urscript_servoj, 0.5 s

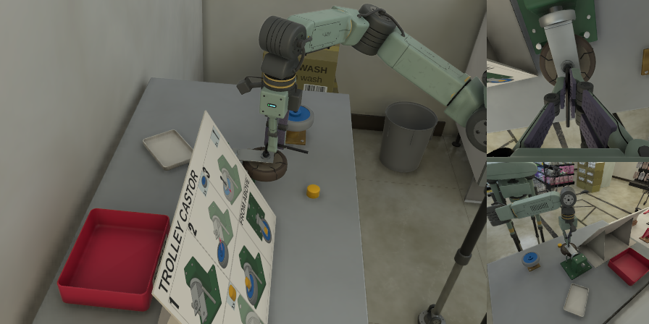R joints 31 109 -75 90 -70 104 73, 717 148 961, 0 0 -100, -17 -99 0, 5. Torso joints 563. Base. Camera 657 1069 1653, 10 -77 -63, -99 -16 3
servoj([0.5487, 1.9020, -1.3105, 1.5667, -1.2270, 1.8152, 1.2777])
rq_move(245)
set_torso([0.563])
set_base([0.000, 0.000, 0.0000])

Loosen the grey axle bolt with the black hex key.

servoj([0.5673, 1.8776, -1.2934, 1.5525, -1.2506, 1.8410, 0.0687])
rq_move(255)
